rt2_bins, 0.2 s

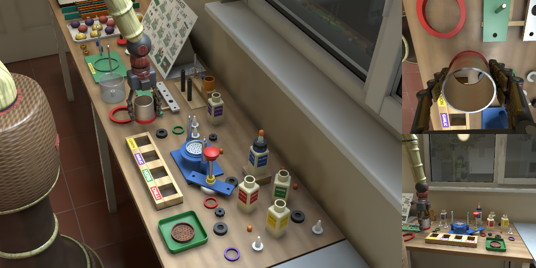R 496 134 933, 1 0 -100, 96 29 1, 78. Base. Camera 516 -1274 2001, 10 76 -64, 99 -12 1

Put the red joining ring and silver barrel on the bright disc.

0 142 110 155 128 128 128 120 128 128 128
